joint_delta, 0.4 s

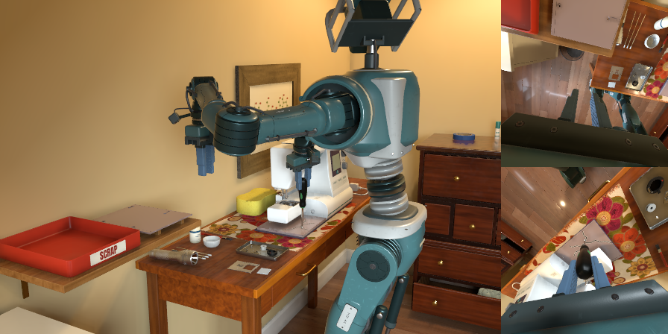R joints 83 41 -105 134 -113 95 124, 307 -174 952, 11 -24 -96, 48 86 -16, 25. L joints 79 76 -66 123 95 -103 46, 357 329 1098, 0 0 -100, -1 -100 0, 23. Torso joints 471. Base. Camera -393 1389 1382, 49 -85 -21, -87 -50 -2

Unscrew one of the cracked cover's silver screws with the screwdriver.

R554492439502510452001475 L499499499500499501500500
